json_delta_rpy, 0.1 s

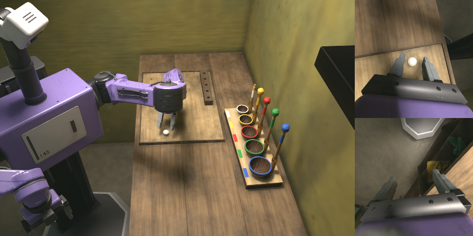R 355 -161 182, 0 0 -100, 0 100 0, 94. L 192 424 61, 28 -50 -82, -87 -49 0, 46. Base. Camera 930 -194 1058, -52 49 -70, 68 73 0

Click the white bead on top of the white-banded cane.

{"left": {"position": {"x": 0.7, "y": -0.6, "z": -8.5}}}
